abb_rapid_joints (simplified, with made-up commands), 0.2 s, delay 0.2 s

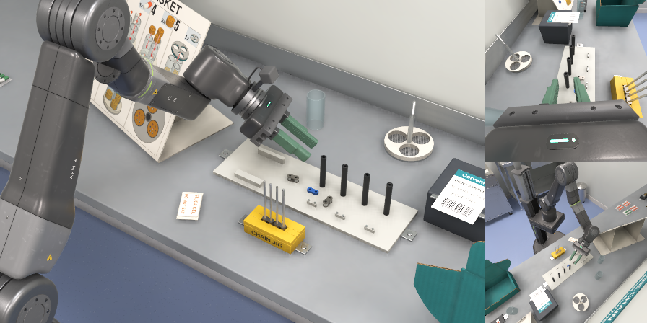R joints 21 45 89 -69 61 -54, 515 -390 93, -16 -81 -57, -98 20 0, 30. Torso joints 422. Camera -609 -530 1062, 73 17 -66, 20 -98 -3
MoveAbsJ [20.5,44.6,89.5,-68.7,60.7,-54.4], v10, fine, tool0;
g_MoveTo 29.6;
Set_torso [421.9];

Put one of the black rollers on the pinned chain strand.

MoveAbsJ [20.8,44.3,89.5,-68.6,60.6,-54.6], v10, fine, tool0;
